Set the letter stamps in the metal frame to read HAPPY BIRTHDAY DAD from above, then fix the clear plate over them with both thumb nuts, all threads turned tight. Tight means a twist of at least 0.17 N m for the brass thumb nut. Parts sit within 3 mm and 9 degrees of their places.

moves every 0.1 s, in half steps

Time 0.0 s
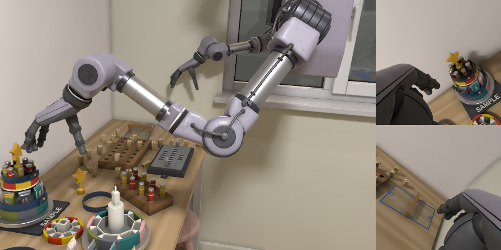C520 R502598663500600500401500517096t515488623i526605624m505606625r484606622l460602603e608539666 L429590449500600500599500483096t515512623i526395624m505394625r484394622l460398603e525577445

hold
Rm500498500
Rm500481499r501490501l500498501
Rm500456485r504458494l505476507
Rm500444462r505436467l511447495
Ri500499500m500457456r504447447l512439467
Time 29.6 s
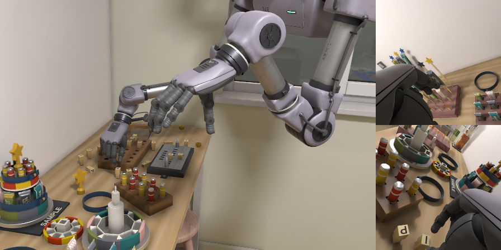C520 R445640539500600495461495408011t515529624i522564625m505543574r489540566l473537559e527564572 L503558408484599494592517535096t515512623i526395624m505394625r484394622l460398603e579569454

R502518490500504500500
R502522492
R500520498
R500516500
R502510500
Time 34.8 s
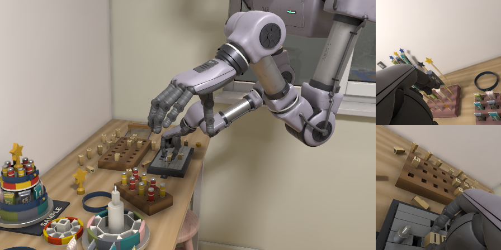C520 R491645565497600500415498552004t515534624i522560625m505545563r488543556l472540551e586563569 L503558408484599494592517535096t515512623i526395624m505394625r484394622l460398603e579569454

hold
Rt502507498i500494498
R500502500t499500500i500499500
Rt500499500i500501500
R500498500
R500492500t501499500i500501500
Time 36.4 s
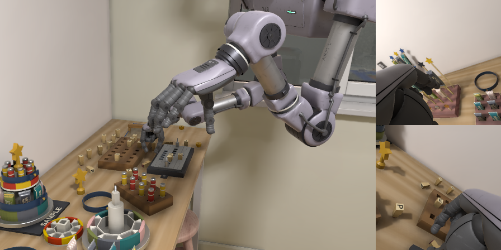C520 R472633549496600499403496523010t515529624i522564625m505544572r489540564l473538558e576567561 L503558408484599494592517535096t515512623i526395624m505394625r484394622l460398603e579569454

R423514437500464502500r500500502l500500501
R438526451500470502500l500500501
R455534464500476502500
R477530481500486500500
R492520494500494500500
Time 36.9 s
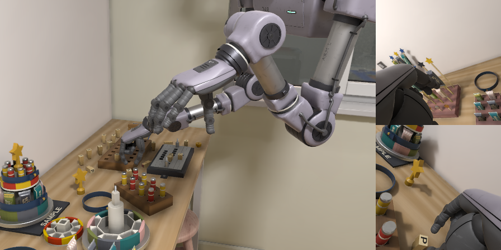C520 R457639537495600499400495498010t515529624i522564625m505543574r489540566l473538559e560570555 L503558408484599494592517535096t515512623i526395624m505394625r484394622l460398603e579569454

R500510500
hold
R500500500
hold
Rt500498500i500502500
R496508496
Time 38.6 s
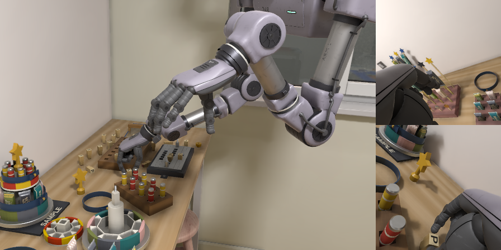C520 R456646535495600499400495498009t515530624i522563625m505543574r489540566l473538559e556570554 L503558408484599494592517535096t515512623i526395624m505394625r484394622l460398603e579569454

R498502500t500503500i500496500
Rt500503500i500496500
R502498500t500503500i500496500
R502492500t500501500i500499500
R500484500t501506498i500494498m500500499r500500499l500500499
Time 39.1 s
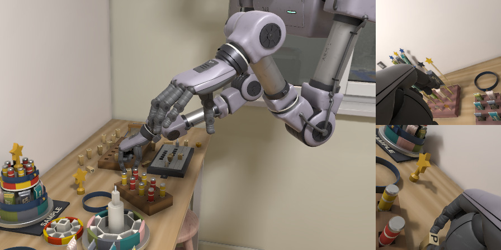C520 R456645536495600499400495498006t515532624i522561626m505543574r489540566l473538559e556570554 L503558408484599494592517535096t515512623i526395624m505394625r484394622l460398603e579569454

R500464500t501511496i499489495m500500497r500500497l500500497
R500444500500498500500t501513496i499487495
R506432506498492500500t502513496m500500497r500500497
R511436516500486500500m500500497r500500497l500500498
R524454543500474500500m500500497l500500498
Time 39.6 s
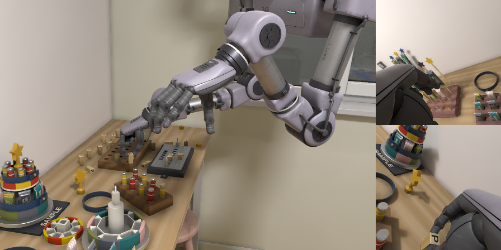C520 R458630538495600498401495490004t514533624i522559625m505544570r489540562l473538556e562570557 L503558408484599494592517535096t515512623i526395624m505394625r484394622l460398603e579569454

R539474566500460498500m500500497r500500497l500500498
R552488586500454498500m500500497r500501497l500500498
R560496595500450500500
R564500601500448500500m500500497r500501497l500501498
R562502603500450498500
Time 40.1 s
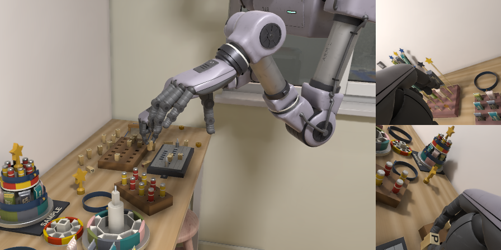C520 R473627562497600497415495447004t514533624i522559625m505544565r488541557l473538553e569560594 L503558408484599494592517535096t515512623i526395624m505394625r484394622l460398603e579569454

R558500597500450498500
R549502582498450500500m500501498r500501499l500501499
R534510557498452500500
R516522537500458498500
R505538516500470498500
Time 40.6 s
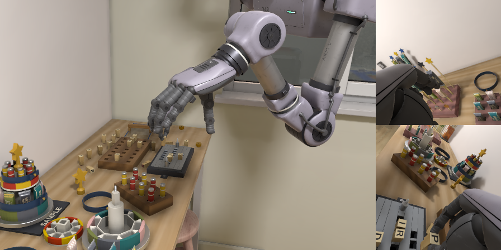C520 R483631578499600496445496417004t514533624i522559625m505545563r488542556l472539552e561539622 L503558408484599494592517535096t515512623i526395624m505394625r484394622l460398603e579569454

R502548506500480500500
R502540500
R500524500
hold
R500502500
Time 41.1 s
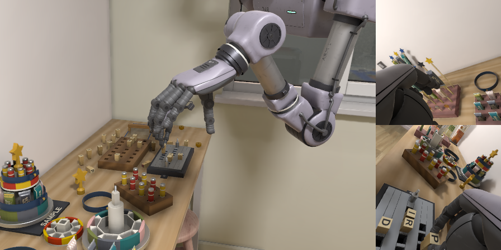C520 R483638578499600496450496414004t514533624i522559625m505545563r488542556l472540552e559545617 L503558408484599494592517535096t515512623i526395624m505394625r484394622l460398603e579569454

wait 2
R500502500
R500506502498502500500
R500510502496504500500
R500512502
R500512500
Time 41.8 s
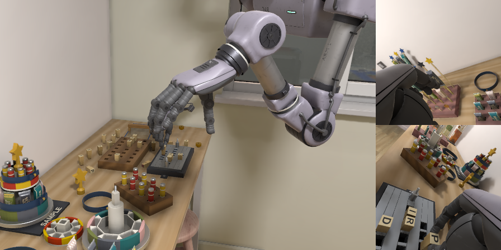C520 R483640579499600494448494415004t514533624i522559625m505545563r488542556l472540552e559546616 L503558408484599494592517535096t515512623i526395624m505394625r484394622l460398603e579569454

R500512500
R500512502t504513496r500501500l500501499
R500510500
R500510500
R500512500
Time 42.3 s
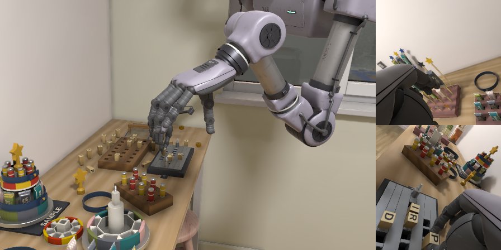C520 R483643579499600494448494415004t515533624i522559625m505545563r488543556l472540551e558548614 L503558408484599494592517535096t515512623i526395624m505394625r484394622l460398603e579569454

R500510500
hold
hold
hold
R500502500t501507498i499493498
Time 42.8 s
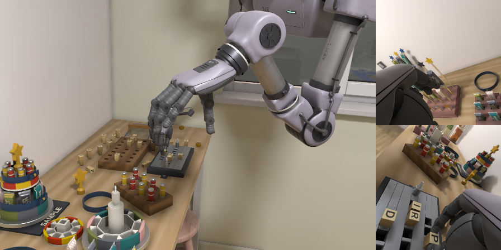C520 R483645579499600494448494415004t515533624i522559625m505545563r488543556l472540551e558549613 L503558408484599494592517535096t515512623i526395624m505394625r484394622l460398603e579569454

Rt500501500i500499500
Rt500499500i500501500
R500498500
R500492500t500499500i500501500
R500484500
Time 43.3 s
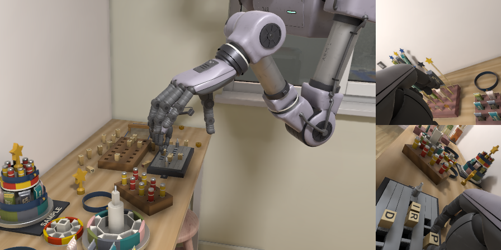C520 R483643579499600494448494415007t515531624i522561625m505545563r488543556l472540551e558548613 L503558408484599494592517535096t515512623i526395624m505394625r484394622l460398603e579569454

R500464502t500499500i500501500
R496450502500504500500
R480452503500510500500
R460464504498516500500i500501500m500499504r500498504l500499503
R428480509500526500500t500499500i500501500m500498507r500499505l501498505
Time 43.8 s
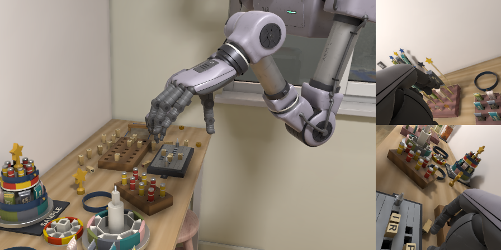C520 R477633580498600494441494420008t515530624i522562625m505544565r488542558l472540552e557542620 L503558408484599494592517535096t515512623i526395624m505394625r484394622l460398603e579569454

R399494514502532500500i500502500m500498508r500499505l501497506
R381500513500536500500m500500506r500499505l500498505
R377500515500538500500t500499500m500501504r500499504l500499504
R377500517502538500500m500501503r500499504
R379502515502536500500
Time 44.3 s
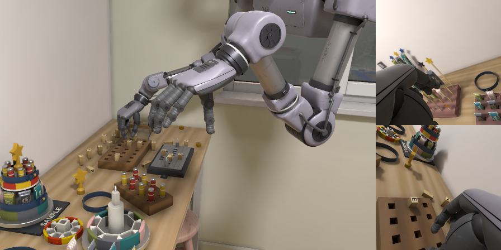C520 R445632584498600495417495444010t515529624i522564625m505543573r489541565l473537559e542552607 L503558408484599494592517535096t515512623i526395624m505394625r484394622l460398603e579569455

R379508515502538502500
R383514515502536502500
R403528512502532500500
R432536507504526500500
R466532503504516500500
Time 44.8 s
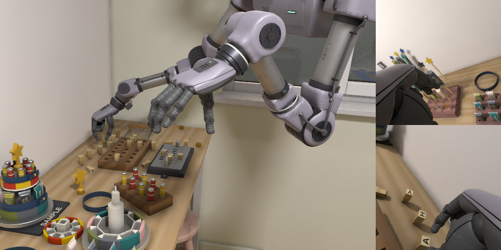C520 R420638587496600496405495470010t515529624i522564625m505544574r489541566l473537559e517556587 L503558408484599494592517535096t515512623i526395624m505394625r484394622l460398603e579569455

R488522499
R498512500502502500500
hold
hold
R500502500
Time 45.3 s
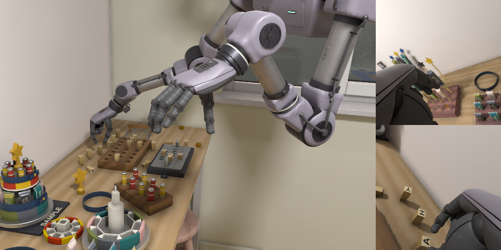C520 R419640587496600497404496472010t515529624i522564625m505544574r489541566l473537559e514555584 L503558408484599494592517535096t515512623i526395624m505394625r484394622l460398603e579569454

hold
hold
R498508496t500498500i500502500
R496516494498502500500
R496520494
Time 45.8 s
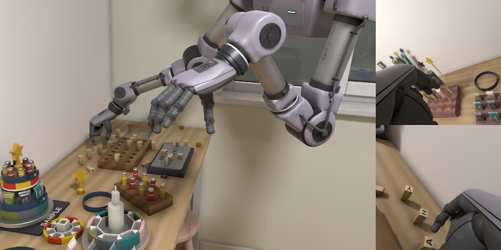C520 R418643586496600496404495473012t514528624i522566625m505544574r489541566l473537559e512555582 L503558408484599494592517535096t515512623i526395624m505394625r484394622l460398603e579569454

R498520496
R498516498
R500510500
hold
hold
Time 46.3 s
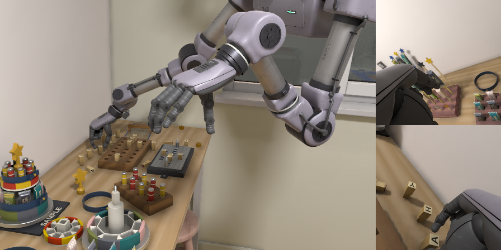C520 R418646586496600497404495473013t514527624i522566625m505544574r489541566l473537559e508553580 L503558408484599494592517535096t515512623i526395624m505394625r484394622l460398603e579569454

hold
R500502500t501501500i500499500
Rt501504500i500496500
R500502500
R500502500i500496500
Rt500503500i500496500
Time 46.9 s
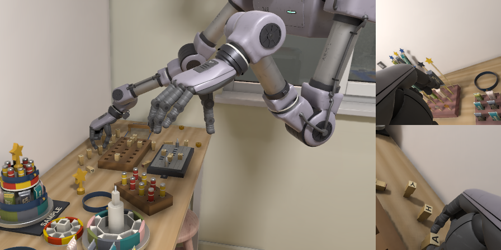C520 R418646586496600497404495473008t515531624i522562625m505544574r489541566l473537559e507553579 L503558408484599494592517535096t515512623i526395624m505394625r484394622l460398603e579569454

R500498500i500496500
R500492500t500503500i500495500
R500484500i500497499
R500464502t501508498i500492497m500500498r500500498l500501498
R502444502500502500500t501513496i499488495m500500497r500500497l500500497
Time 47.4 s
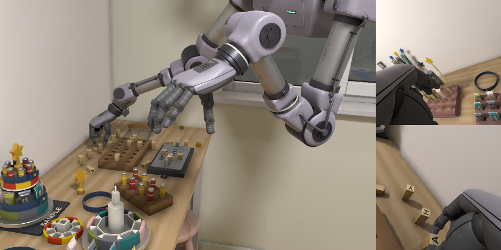C520 R418642586496600497404495473005t515532624i522559625m505544574r489541565l473537559e512555582 L503558408484599494592517535096t515512623i526395624m505394625r484394622l460398603e579569454

R508434500500510500500i499488495m500500497
R520436499500524500500t502514495i499487495m500500497r500500497l500500498
R544454500500542500500t503514496m500500497r500500497l500500498
R564476501500556500500m500500497l500500498
R586490500500568500500m500500497r500500497l500500498
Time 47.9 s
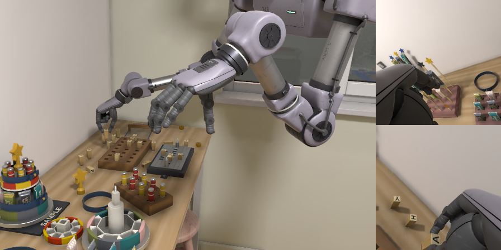C520 R427628586496600498400496501003t514533624i521559625m505544569r489541561l473538555e532560590 L503558408484599494592517535096t515512623i526395624m505394625r484394622l460398603e579569454

R606498502500578500500
R620502503500586500500m500500497r500501497l500501498
R622502503500586500500
R618502503500586500500m500500497r500501498l500501498
R622504505500588500500
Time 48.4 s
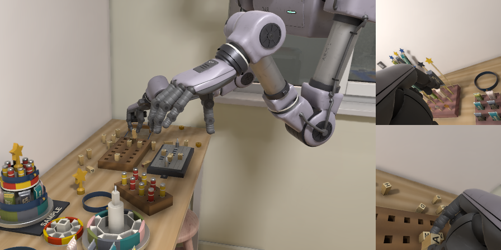C520 R457627587495600501429496570003t514533624i521559625m505544565r488542557l473539552e557565585 L503558408484599494592517535096t515512623i526395624m505394625r484394622l460398603e579569454

R624504503500588498500
R622504503500586496500t504513496m500501499r500501499l500501499
R616504505500588496500
R606504504500588496500
R578508501500584498500
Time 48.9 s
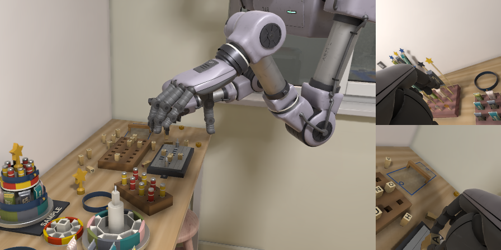C520 R489627589497600504503496600004t515533624i521559625m505545563r488543556l472540551e569566577 L503558408484599494592517535096t515512623i526395624m505394625r484394622l460398603e579569454

R548518500500578498500
R524534499498562496500
R506548498498540496500
R502546498500520498500
R500530498500508498500
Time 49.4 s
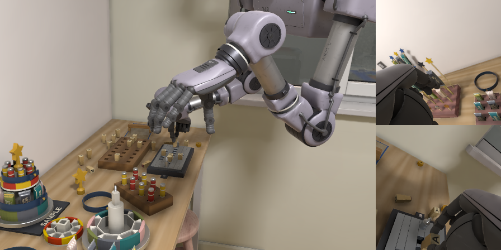C520 R495636589500600504550496587004t515533624i521559625m505545563r488543556l472540551e561568574 L503558408484599494592517535096t515512623i526395624m505394625r484394622l460398603e579569454

R502516500
hold
hold
hold
hold
R498504500498502502500
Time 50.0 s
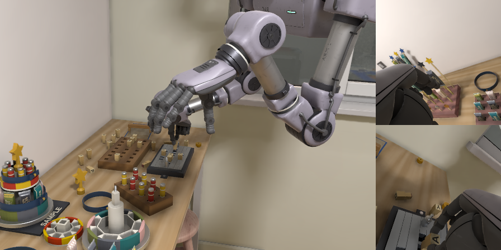C520 R496638589500600504550496586004t515533624i521559625m505545563r488543556l472540551e560568574 L503558408484599494592517535096t515512623i526395624m505394625r484394622l460398603e579569454

R498510500
R498510500498502502500
R500510498
R500512500
R500512500
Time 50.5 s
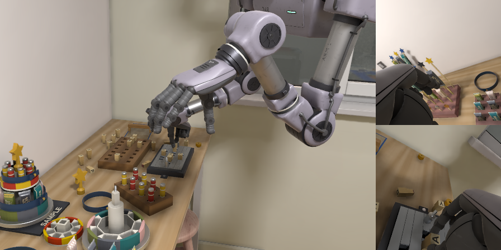C520 R495642589499600502552498586004t515533624i521559625m505545563r488543556l472540551e559568573 L503558408484599494592517535096t515512623i526395624m505394625r484394622l460398603e579569454

R500510500
R500512500
R500512500
R500510500
hold
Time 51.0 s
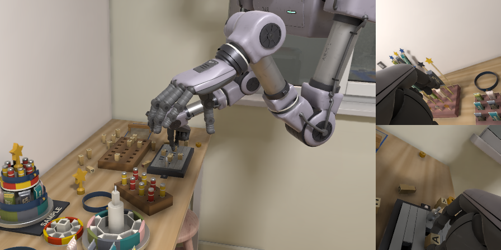C520 R495644589500600502552498586004t515533624i521559625m505545563r488543556l472540551e558568573 L503558408484599494592517535096t515512623i526395624m505394625r484394622l460398603e579569454

hold
Rl500501500
R500502500t502506498i500494498
Rt500499500i500501500l500499500
Rl500499500
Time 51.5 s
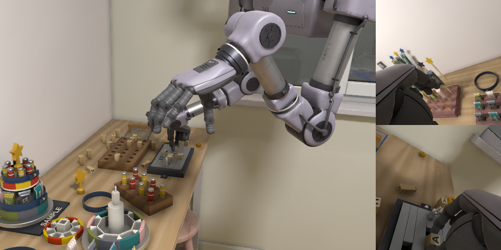C520 R495645589499600502552498586006t515532624i522560625m505545563r488543556l472540551e558568572 L503558408484599494592517535096t515512623i526395624m505394625r484394622l460398603e579569454

R500498500i500501500
R500492500t500499500
R500482500i500501500
R500466500t500498500i500502500
R498452502500498500500
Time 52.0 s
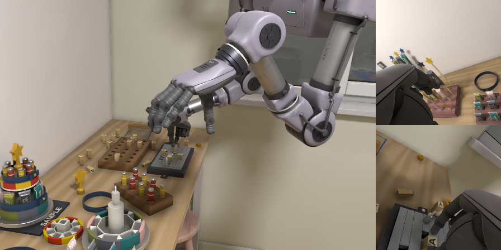C520 R495639589499600502551498586009t514530624i522562625m505545563r488543556l472539551e560568574 L503558408484599494592517535096t515512623i526395624m505394625r484394622l460398603e579569454

R488454507500494498500m500499503r500499502l500499502
R475464515500490498500i500501500m500500506r500498506l500499504
R455480524502484500500i500501500m500500506r500498508l500499506
R441494532502478500500m500500506r500498506l500499505
R430504537502476498500i500501500m500500505r500499505l500499504
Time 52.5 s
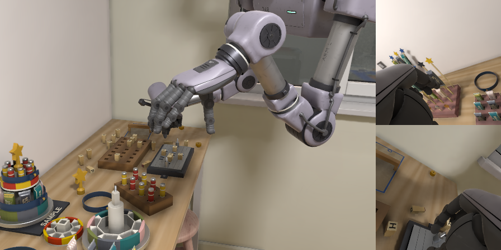C520 R484633595500600503539497592010t514529624i522564625m505544570r489540563l473538557e555567578 L503558408484599494592517535096t515512623i526395624m505394625r484394622l460398603e579569454

R430514537502478498500m500499505l500500503
R443526530502480500500l500500502
R461536522502484502500
R480530511502490502500
R492518504
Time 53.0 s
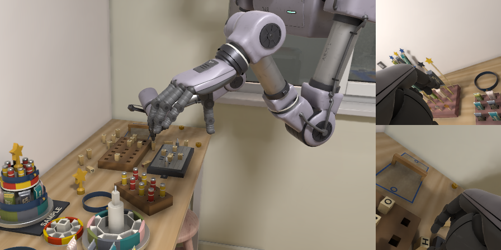C520 R473640601500600505525496597010t514529624i522564625m505543574r489540566l473538559e545567578 L503558408484599494592517535096t515512623i526395624m505394625r484394622l460398603e579569454

R500510500500498500500
hold
hold
hold
R498508504t500497500i500502500
R496516510
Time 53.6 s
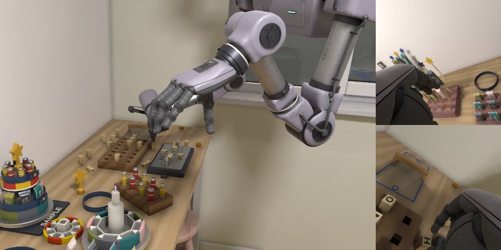C520 R473641601500600505525496597010t514529624i522564625m505543574r489540566l473538559e544567578 L503558408484599494592517535096t515512623i526395624m505394625r484394622l460398603e579569454

R496520508
R500520504
R502516500
R500510500
hold
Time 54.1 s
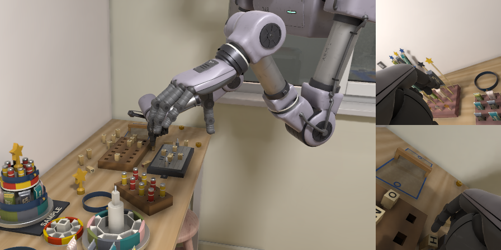C520 R472646602500600505525496597014t514526624i522566625m505543574r489540566l473538559e542567577 L503558408484599494592517535096t515512623i526395624m505394625r484394622l460398603e579569454

hold
hold
R500502500t501503500i500497500
R500504500t501505500i500496500
Ri500496500
R500502500t500504500i500495500
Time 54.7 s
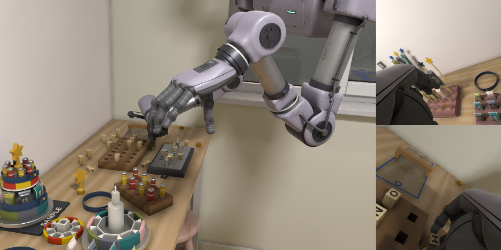C520 R472646602499600505525496597007t515531624i522562625m505543574r489540566l473538559e542567576 L503558408484599494592517535096t515512623i526395624m505394625r484394622l460398603e579569454

R500500500t500503500i500495500
R500498500t500503500i500495500
R500492500t500502499i500497499
R500484500t501508498i500493497m500500498r500501498l500500499
R500464500t501513496i499488495m500500497r500500497l500500497
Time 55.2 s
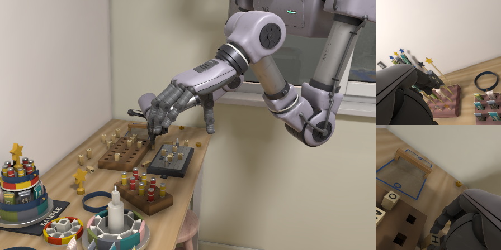C520 R472643602499600505525496597005t515532624i522559625m505543573r489540565l473538559e542567577 L503558408484599494592517535096t515512623i526395624m505394625r484394622l460398603e579569454

R502444500t502514496i499488495m500500497
R504434496500502500500t502514496i499487495m500500497r500500497
R510434488500506500500m500500497r500500497l500500498
R527452471500510500500m500500497l500500498
R544474452500512498500m500500497r500500497l500500498
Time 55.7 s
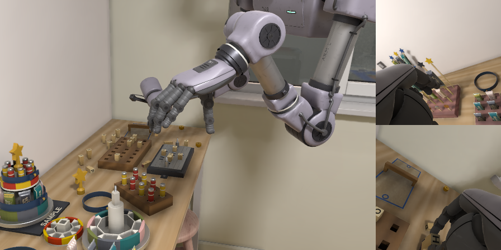C520 R476628598499600505530496595003t514533624i521559625m505543568r489540560l473538555e548566582 L503558408484599494592517535096t515512623i526395624m505394625r484394622l460398603e579569454

R559490434500516498500m500500497l500500498
R565500429500518500500
R563502431500516500500t504513496m500500497r500501498l500501498
R555504440498516500500
R536510459498516500500
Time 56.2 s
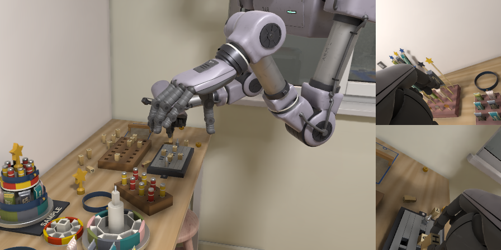C520 R492628581500600504544496590004t515533624i521559625m505543564r488541557l473538553e560569568 L503558408484599494592517535096t515512623i526395624m505394625r484394622l460398603e579569454

R521520479500514498500m500501498r500501499l500501499
R508538492500510498500
R500548498498506500500
R500538500t503514496m500501500r500501499l500501499
R500524500500502500500
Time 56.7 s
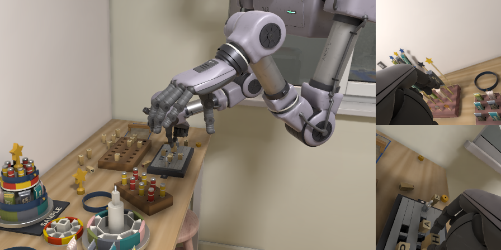C520 R494637579501600504550496587004t515533624i521559625m505545563r488542556l472540551e559569565 L503558408484599494592517535096t515512623i526395624m505394625r484394622l460398603e579569454

R500512500
hold
hold
R500500500
R498504500
R496508500498498500500
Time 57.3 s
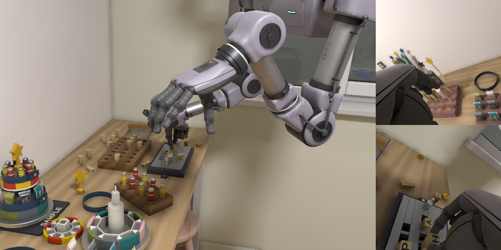C520 R494639579501600504550496586004t515533624i521559625m505545563r488543556l472540551e558569564 L503558408484599494592517535096t515512623i526395624m505394625r484394622l460398603e579569454

R496510498
R498510500
R500510500
R500512500
R500512500
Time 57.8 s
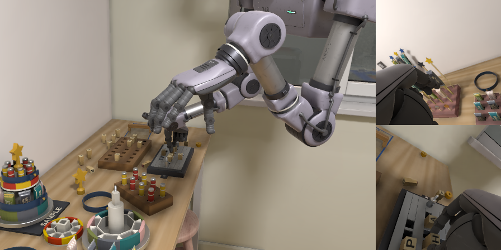C520 R493642579501600503549497587004t515533624i521559625m505545563r488543556l472540551e557570564 L503558408484599494592517535096t515512623i526395624m505394625r484394622l460398603e579569454

R500512498
R500510500
R500510500
hold
R500502498
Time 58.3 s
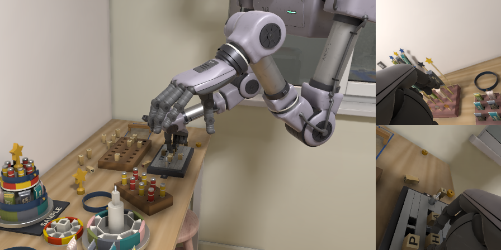C520 R493644579501600503549497587004t515533624i521559625m505545563r488543556l472540551e556570564 L503558408484599494592517535096t515512623i526395624m505394625r484394622l460398603e579569454

hold
hold
R500502500t502510497i499490497
R500504500t501503499i500497499
Rt500499500i500500499
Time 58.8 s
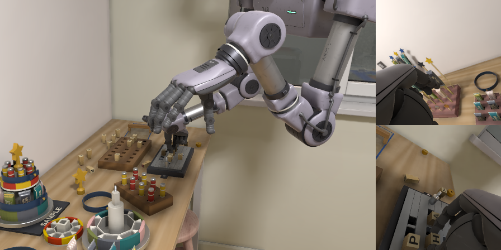C520 R493645579501600503549497587005t514533624i522560625m505545563r488543556l472540551e556570563 L503558408484599494592517535096t515512623i526395624m505394625r484394622l460398603e579569454

R500498500i500501500
R500488500t500499500
R500476500t500499500i500501500
R500456500t500498500i500502500
R500440500
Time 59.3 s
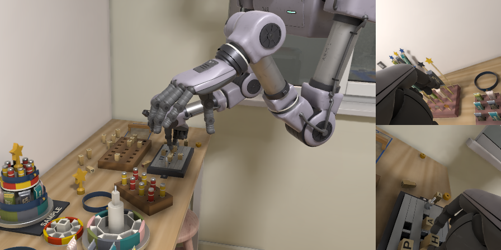C520 R493637578501600503549497587009t514530624i522562625m505545563r488543556l472540551e558569564 L503558408484599494592517535096t515512623i526395624m505394625r484394622l460398603e579569454

R500448500m500500501r500500501l500500501
R500468500t501499500m500499505r500499505l500499504
Ri500501500m500500506r500497506l501497505
R500496500m500500506r500497507l501498506
Rm500500506r500499505
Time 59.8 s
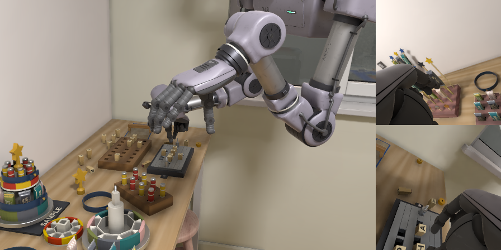C520 R493631578501600503549497587010t515529624i522564625m505545570r489540563l473537557e560569566 L503558408484599494592517535096t515512623i526395624m505394625r484394622l460398603e579569454

Rm500499505r500500504l500500503
Rl500500502 B500499500
B499492505
Rm500500501 B498480514
B497466524
